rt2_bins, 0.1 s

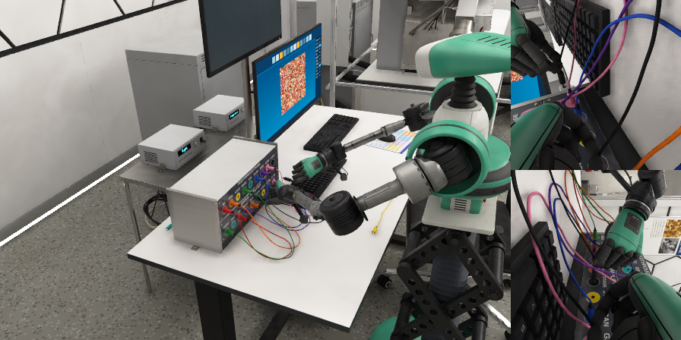R 597 -166 68, 81 19 -56, -3 96 28, 0, tips 18 40 107, 20 52 109, 6 45 62, -11 43 56, -22 42 51. L 634 3 65, 85 1 -53, 4 100 9, 0, tips 17 -41 107, 20 -52 108, 6 -45 64, -10 -42 57, -21 -42 52. Base. Camera -37 1357 1031, 41 -78 -48, -90 -43 -6

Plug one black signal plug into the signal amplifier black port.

0 128 128 128 128 128 128 255 128 128 128 128 128 128 128 128 128 128 128 128 128 128 128 129 127 127 128 128 128 255 128 128 128 128 128 128 128 128 128 128 128 128 128 128 127 128 128 128
